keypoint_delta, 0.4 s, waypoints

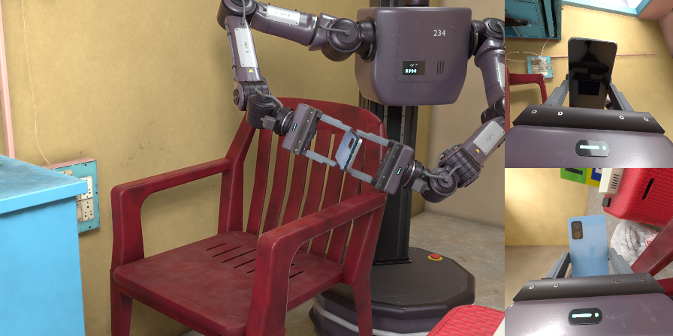R 196 278 1330, 83 30 -47, -36 93 -4, 74. L 229 290 1330, -93 -37 5, 37 -93 4, 75. Camera 1056, 0 24 97, 100 0 0

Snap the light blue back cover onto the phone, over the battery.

R510503499498507499503492500 L497498500496510500503491501
